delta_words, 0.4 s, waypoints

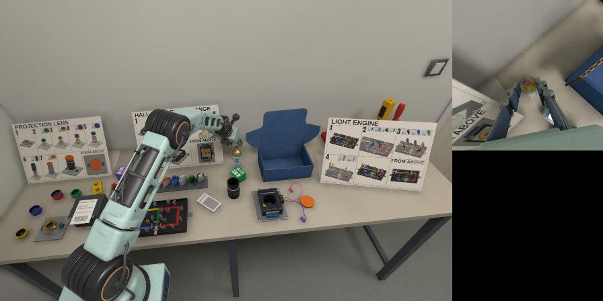R 2 795 916, 22 83 52, 92 0 -39, 38. Base. Camera 896, -4 68 73, 100 5 0

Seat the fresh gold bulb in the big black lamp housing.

R down 7 away 2 tipaway 0 B500500500
